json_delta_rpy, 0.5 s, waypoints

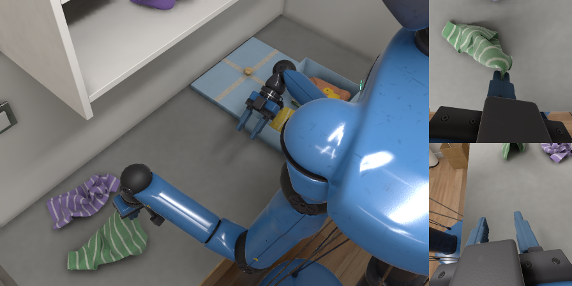R 454 -142 192, 0 82 -58, 100 0 0, 45. L 509 304 206, 23 1 -97, -23 -97 -7, 2. Base. Camera -56 647 1333, 39 -48 -79, -76 -64 1

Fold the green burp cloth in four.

{"right": {"position": {"x": -0.3, "y": 0.0, "z": 0.3}}, "left": {"position": {"x": 1.3, "y": -31.7, "z": 59.0}, "rotation": {"roll": 5.7, "pitch": -6.9, "yaw": -17.8}, "grip": 0.00}, "base": {"forward": 0.0, "left": -0.3, "turn_left": 0.0}}
